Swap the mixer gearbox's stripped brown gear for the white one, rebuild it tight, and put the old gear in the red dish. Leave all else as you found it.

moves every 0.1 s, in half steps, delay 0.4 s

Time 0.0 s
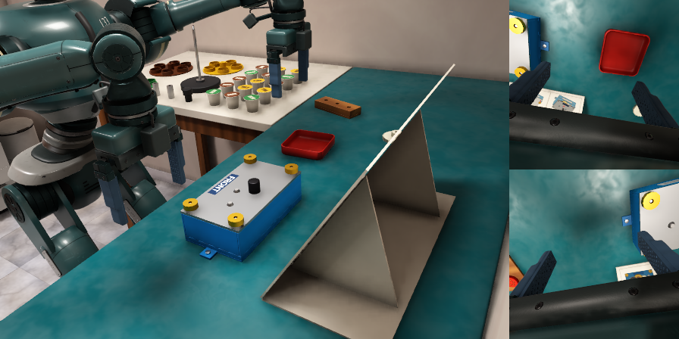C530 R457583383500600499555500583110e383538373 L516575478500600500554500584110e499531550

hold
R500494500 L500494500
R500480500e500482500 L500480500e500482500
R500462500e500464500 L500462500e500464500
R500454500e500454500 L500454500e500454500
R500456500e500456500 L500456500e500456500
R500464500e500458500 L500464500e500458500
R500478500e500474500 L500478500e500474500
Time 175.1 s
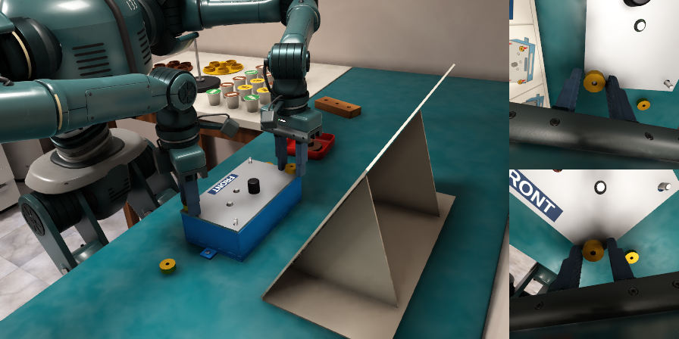C530 R466603407500600500550500414034e418534351 L513604435500600500419500558034e525537508

R500500500501386498500 L500500500500386500500
R500500500501388498500 L500500500500388500500
R500500500502388499500 L500500500500388500500
R500500500500388500500e502494501 L500500500500388500500e501492498
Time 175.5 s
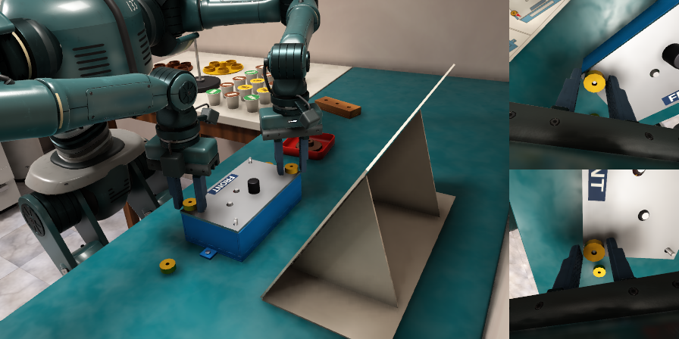C530 R466603408500600500598500479034e418534352 L513604435500600500402500479034e524537508

R500500500499388498500 L500500500500388500500
R500500500501388498500 L500500500500388500500
R500500500502388499500 L500500500500388500500
R500500500500388500500e502494501 L500500500502388499500
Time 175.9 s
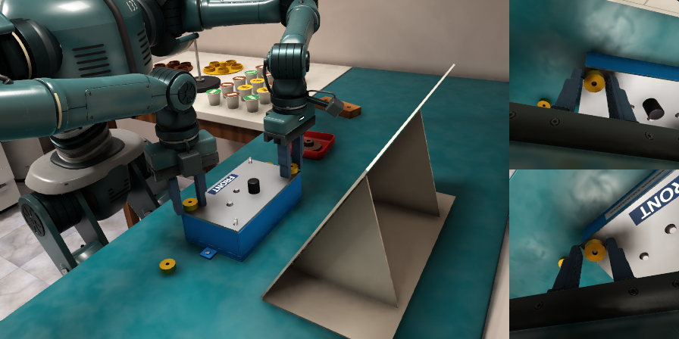C530 R466603407500600500581500559034e418534352 L513604435500600500450500414034e525538509

R500500500500386500500 L500500500500388500500
R500500500502390499500 L500500500500390500500
R500500500502412499500 L500500500500410500500
R500500500500440500466 L500500500500440500466
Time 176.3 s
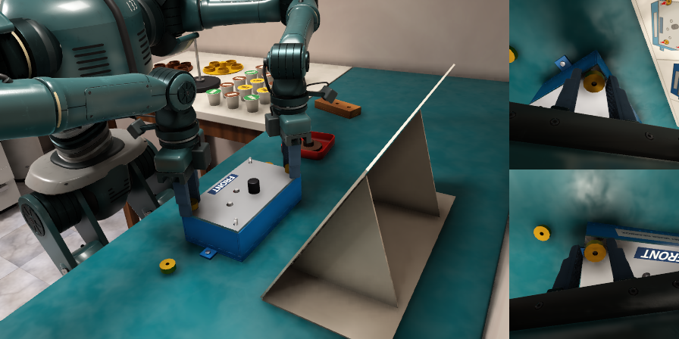C530 R466603407500600500512500599034e418533352 L513604435500600500530500405034e525537509

R500500500500488500500e500494500 L500500500500488500500
R500500500500534500500 L500500500500534500500
R502500499498574501500 L500500500500574500500
R502500499498600501500 L500500500500600500500e500494500
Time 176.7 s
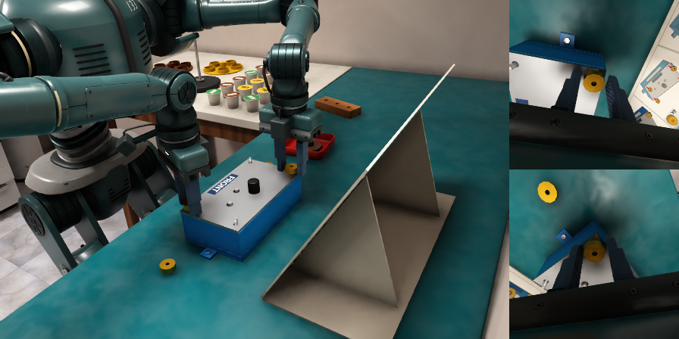C530 R466603407500600500444500583033e418533352 L513604435500600500585500448034e525538508

R502500499498610501500 L500500500500608500500
R502500499498610501500 L500500500500610500500
R501500498498610501500e500498500 L500500500500610500500
R501500498498612501500 L500500500500610500500
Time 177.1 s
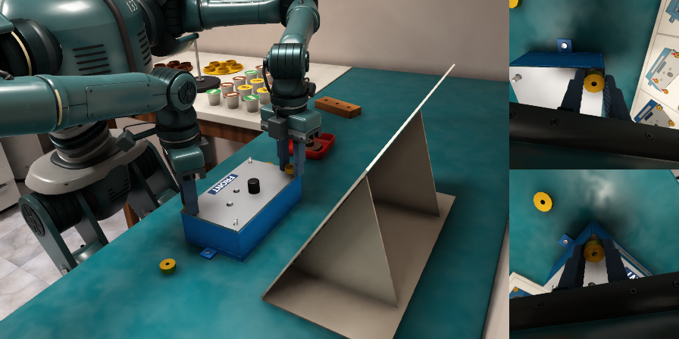C530 R466603408500600500473500596025e418533352 L513604435500600500564500423025e525538509

R501500498499612502500 L500500500500612500500
R501500498499612502500 L500500500500612500500
R501500498497612503500e505498503 L500500500500610500500
R501500496497612503500 L500500500500610500500
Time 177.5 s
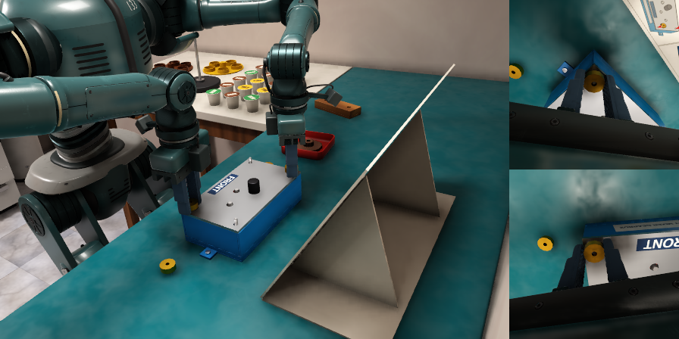C530 R466603408500600501560499580025e418533352 L513604435500600500478500402025e525537508

R501500496497612503500 L500500500500610500500e499494498
R499500496499612502500 L500500500500610500500
R499500496499612502500 L501500502500610500500
R499500496499612502500e503498503 L501500502500612500500
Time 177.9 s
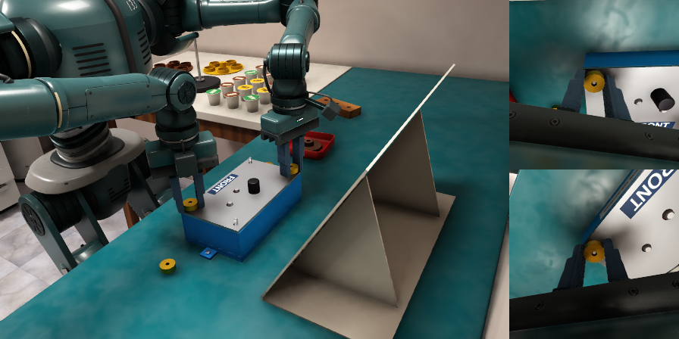C530 R466603408500600501599500511025e418534352 L513604435500600500414500449025e525538508

R499500496499610504500 L501500502500612500500
R497502497499610504500 L501500502500610500500
R497502497499612504500 L501500502500610500500e499494498
R497502497499612504500 L501500502500610500500
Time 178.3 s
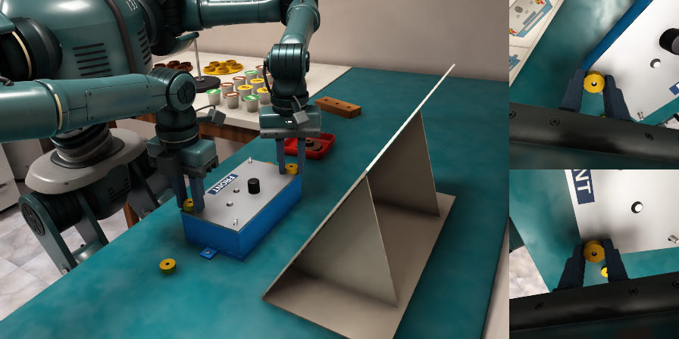C530 R466603408501600501582499442025e418534351 L513604435500600500402500518025e524537508

R498502499499612504500 L500500500500610500500
R498502499499612502500e500502500 L500500500500610500500
R498502499499612502500 L500500500500610500500
R498502499499608502500 L500500500500608500500
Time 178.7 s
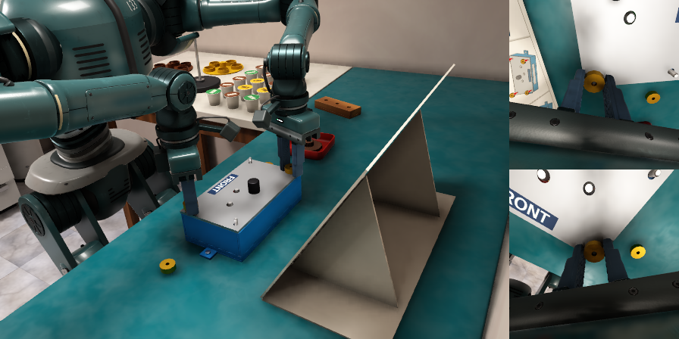C530 R466603408501600500513500401025e418535351 L513604435500600500446500584025e524537508

R498502499499596502500 L500500500500598500500e500494500
R498502501499582502500 L500500500500582500500
R498500501499562502500 L500500500500562500500
R498500501499544502500 L500500500500546500500
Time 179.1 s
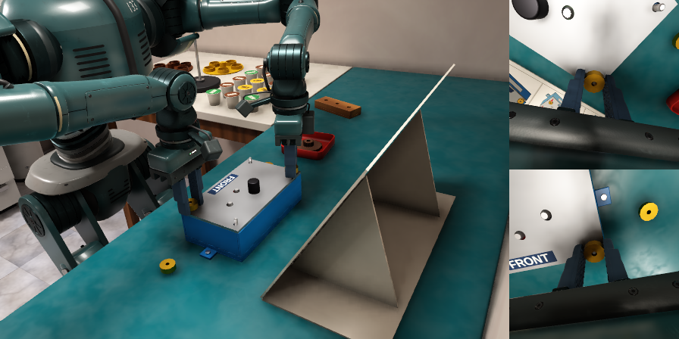C530 R466603408501600500436501423025e418535351 L513604435500600500524500597025e524537508

R498500501499524502500 L500500500500528500500
hold
hold
R498500501501522502500
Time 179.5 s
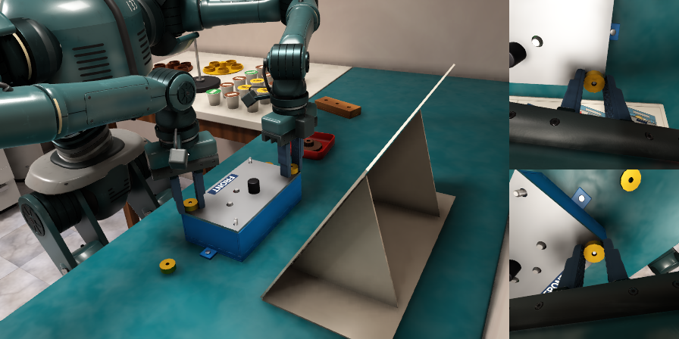C530 R466603407501600500406501467025e418536351 L513604435500600500570500571025e524537508

R498500501501546502500e500496500
R498500501501556502500
R500500500501552504500
R500500500501534504500
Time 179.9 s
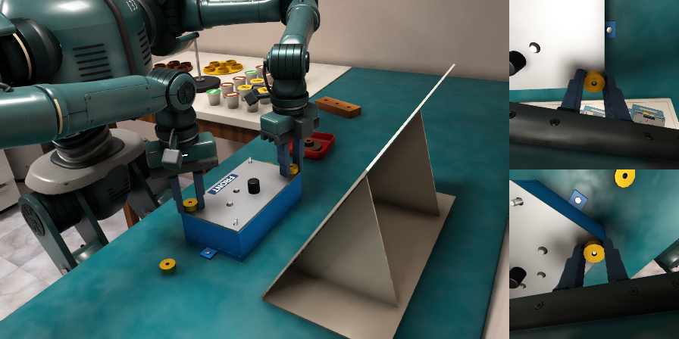C530 R466604407501600500403501476025e418536351 L513604435500600500575500566025e524537508

hold
hold
hold
R500500500499516502500
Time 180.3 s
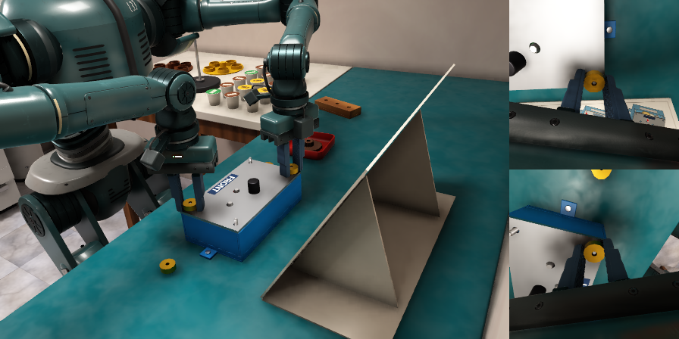C530 R466604407501600500401500513025e417536351 L513604435500600500576500565025e524537508

R500500500499532502500
R500500500501538502500
R500500500500536500500
R500500500500524500500
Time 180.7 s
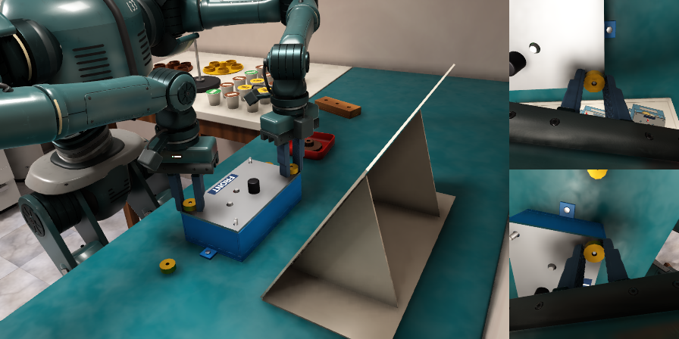C530 R466604407500600500401500516025e418536351 L513604435500600500576500565025e524537508

hold
hold
R500500500501502502515 L500500500500502500515
hold
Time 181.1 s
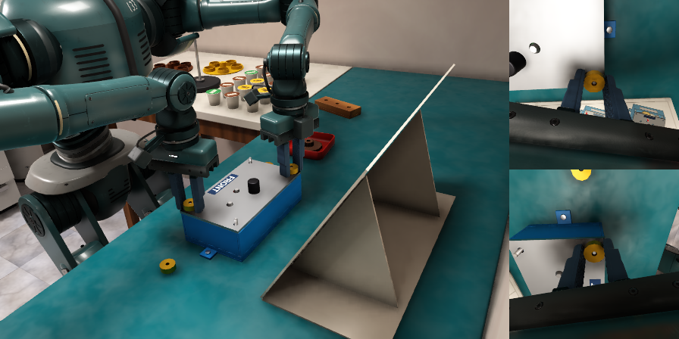C530 R466604407500600500408500540025e418537351 L513604435500600500576500565025e524537508

R500500500500502500500
hold
R500500500500494500500 L500498500500498500500
R500496500500454500500 L501480502500494500500
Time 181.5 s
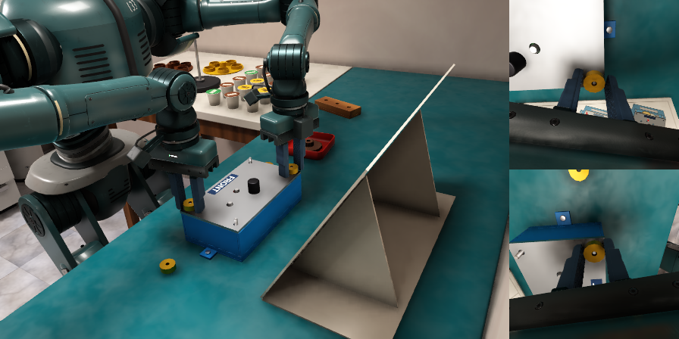C530 R466604407500600500409500541031e418537351 L513604435500600500576500565035e524537508

R500488500500412500500e502488501 L498462507500490500506
R500480500502392499500e498480499 L490460530500488500500
R499476498502390499506e498480501 L482470555500488500500
R496476495500390500500 L475484578500488500500
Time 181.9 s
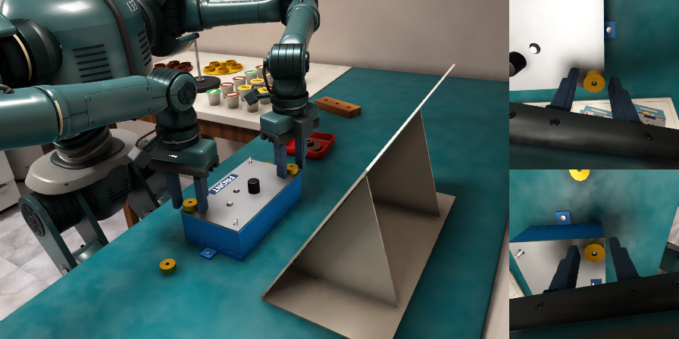C530 R466603407500600500407500536040e418537351 L513604435500600500576500565040e524537508

R495476491501388498500 L468492592500486500500
R493482481501388498500 L465500597500486500500
R488486474501388498500 L468504592500488500500
R484490467500388500500e468494488 L474522576501488502500
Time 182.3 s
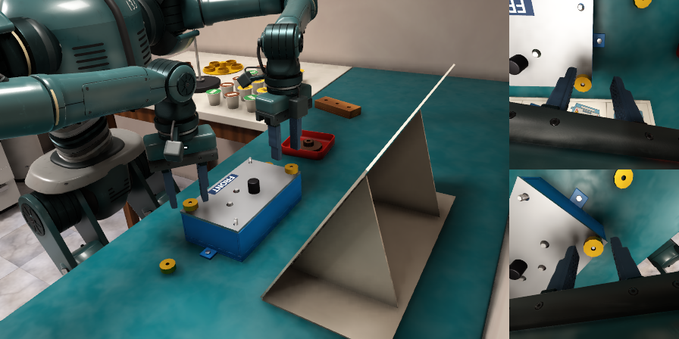C530 R466599407499600500408500460046e417534351 L510596444500600500570500572046e525533515

R483496461500388500500e461494486 L481538557502488501500
R482498459502388499500e454500484 L488544532502488501500
R482500459502388499500e457504487 L495538512500488500500
R483504461502388499500e457504487 L499522502500492500500
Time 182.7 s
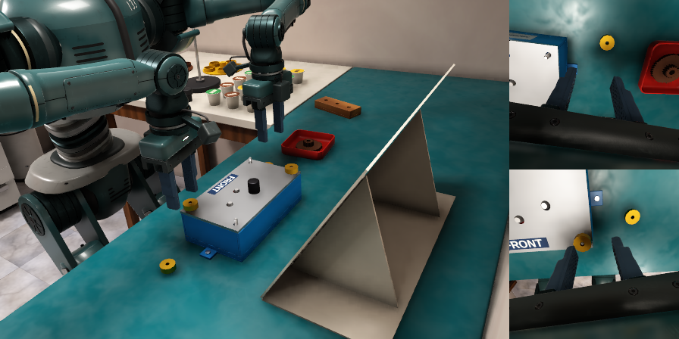C530 R464595403500600500467500405046e413533349 L503596464501600499562500578046e523533534

R484508467502388499500e464506492
R486514473502388499500e471506494
R490520478499388498500
R493522483499388498500
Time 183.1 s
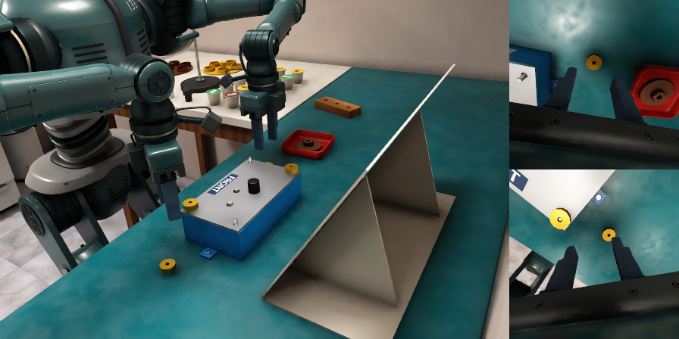C530 R460595394500600500548500412046e404532347 L501605470500600500555500583046e521537541

R495526489502388499500
R496524493502388499500e496504499
R497520497502388499500
R500516500501388498500
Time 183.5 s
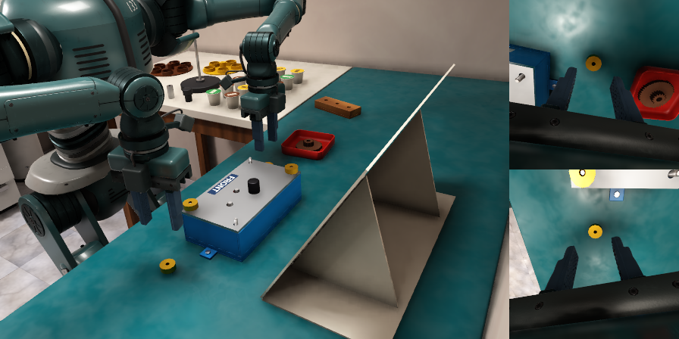C530 R457598389500600500597500476046e397534345 L501605470500600500555500584046e521538541

R500512500499396498500
R500506500500434500500
R500502500 L500500500
R500500500500496500500
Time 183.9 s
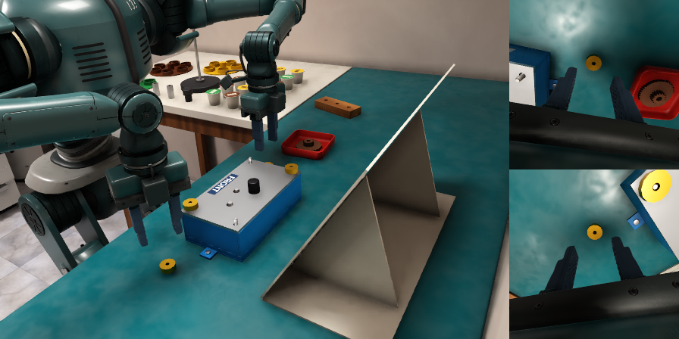C530 R456603387499600500584500555046e396536345 L501605470500600500555500584046e522537541

hold
R500504500 L500504500
R500522500 L500522500
R500542500 L500544500
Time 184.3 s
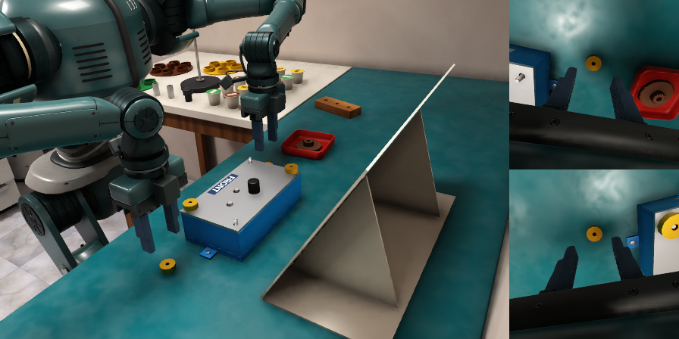C530 R456604387499600500556500583046e396537345 L501605470500600500555500584046e522537541

R500556500 L499556498
R500560500 L499558498e503520489
R500548500e509514502 L500548500
R500530500 L500532500
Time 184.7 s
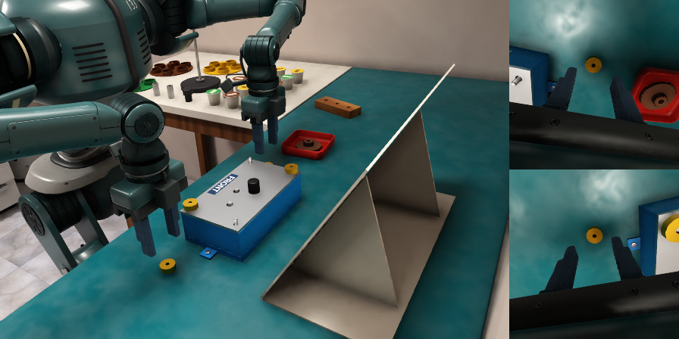C530 R456608387499600500555500583046e396538345 L501608470500600500555500584046e522538540

R500514500 L500516500
hold
hold
R500500500500500500472 L500498500500500500472
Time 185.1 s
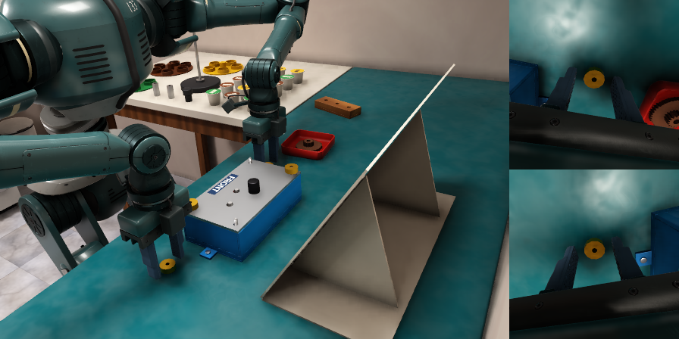C530 R456619387499600500556500583046e398542345 L501619469500600500555500584046e522543538

hold
L500500500
hold
hold
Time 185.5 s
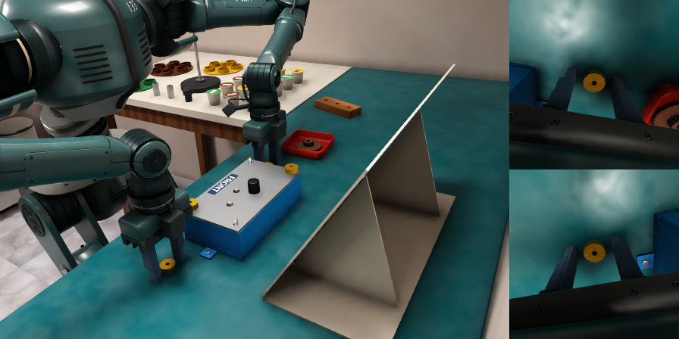C530 R456620387500600500556500583045e399543345 L501621469500600500555500584046e522544538

hold
hold
hold
R500482500 L500482500
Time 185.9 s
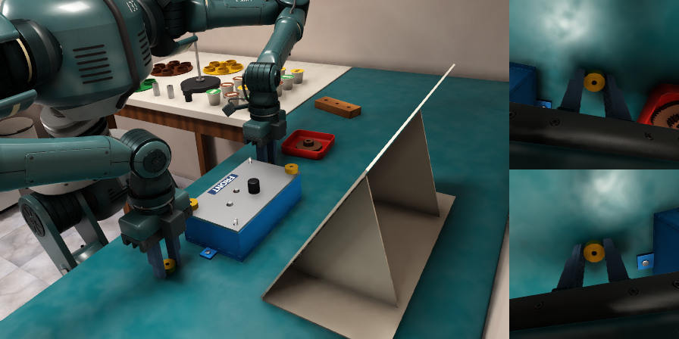C530 R456620387500600500556500583026e399543345 L501620469500600500555500584025e522544538

R500464500 L500464500500494500500
R502438499500504500500 L500448500500468500500
R504420501500508500500 L498442501500438500500
R513410502500510500500 L499440498500414500500
R523414506500512500500 L499444496500400500500e501476502
R542438509501512502500 L495446491500394500500
